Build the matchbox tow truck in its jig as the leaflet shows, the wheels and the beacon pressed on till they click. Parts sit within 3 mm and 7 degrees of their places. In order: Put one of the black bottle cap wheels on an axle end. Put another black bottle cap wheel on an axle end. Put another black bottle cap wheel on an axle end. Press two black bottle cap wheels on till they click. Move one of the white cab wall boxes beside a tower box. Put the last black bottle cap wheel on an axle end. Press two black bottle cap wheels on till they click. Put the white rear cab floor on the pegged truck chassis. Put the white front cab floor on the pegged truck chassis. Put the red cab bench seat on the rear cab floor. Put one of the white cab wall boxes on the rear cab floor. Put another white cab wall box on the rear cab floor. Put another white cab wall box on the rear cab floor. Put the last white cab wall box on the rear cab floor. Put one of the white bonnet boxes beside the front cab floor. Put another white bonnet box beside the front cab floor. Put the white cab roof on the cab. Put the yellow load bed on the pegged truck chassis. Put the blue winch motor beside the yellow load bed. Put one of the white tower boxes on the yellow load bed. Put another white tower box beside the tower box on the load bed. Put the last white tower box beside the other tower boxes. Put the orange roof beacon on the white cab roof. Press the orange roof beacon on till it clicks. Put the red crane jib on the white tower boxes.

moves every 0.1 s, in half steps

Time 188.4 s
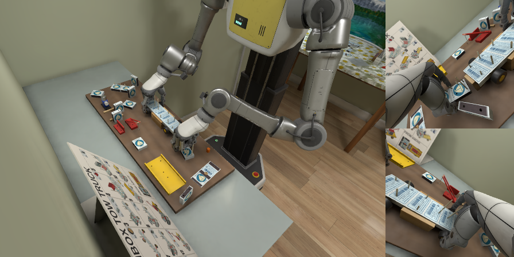C545 R468656441499600499418499443049t511507634i517595636m507548568r489546560e509641534 L502660389498600499589503546029t513481634i516418636m507453581r489457572e610633387

Rt500501500i500499500 L500500500502498501500t501495500i500505500
Rt500499500i500501500 Lt501495500i500505500
R502496501 L502500501t501496500i500505500
Rt500500501i500501500 Lt501496500i500505500
Rt500499500 Li500506500
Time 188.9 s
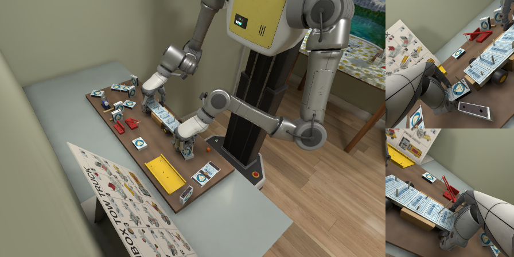C545 R468656441499600499418499443053t511504635i516598635m507548568r489546560e509641534 L502661389497600499588503547020t514475634i517424636m507453581r489457572e610633387

Rt499496500i500504500m500500501r500500501 Li500504499r500500499
Rt499496499i500505500m500499506r500498505 Lt501491498i501510497m500500497r500499497
R500490503499496502500i500504500r500499506 Lt501484496i502516495r500500497
R497476505499490502500m500500507r500499506 Lt501482496i502516496m500500496r500500497
R489466512500478500500m500500506r500499506 L502490501t502482496i502516496m500500497r500500497
